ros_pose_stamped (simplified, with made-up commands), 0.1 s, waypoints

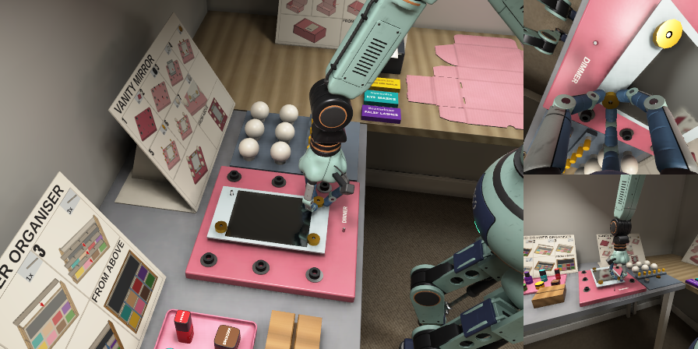R 410 55 54, 1 -1 -100, 100 9 1, 19, tips 0 -17 146, 15 9 146, -15 9 146. Base. Camera 407 822 841, 12 -72 -68, -99 -17 1
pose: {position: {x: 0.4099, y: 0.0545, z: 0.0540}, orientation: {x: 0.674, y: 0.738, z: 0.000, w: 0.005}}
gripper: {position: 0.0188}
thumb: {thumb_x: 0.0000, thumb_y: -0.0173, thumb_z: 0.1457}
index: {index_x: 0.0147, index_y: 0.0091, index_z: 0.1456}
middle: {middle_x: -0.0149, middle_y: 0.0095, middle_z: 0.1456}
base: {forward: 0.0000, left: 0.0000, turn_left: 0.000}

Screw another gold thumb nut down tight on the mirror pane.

pose: {position: {x: 0.4097, y: 0.0549, z: 0.0539}, orientation: {x: 0.885, y: 0.466, z: 0.003, w: 0.002}}
gripper: {position: 0.0047}
thumb: {thumb_x: 0.0000, thumb_y: -0.0021, thumb_z: 0.1379}
index: {index_x: -0.0042, index_y: -0.0022, index_z: 0.1338}
middle: {middle_x: 0.0027, middle_y: -0.0026, middle_z: 0.1346}
base: {forward: 0.0001, left: 0.0001, turn_left: 0.000}
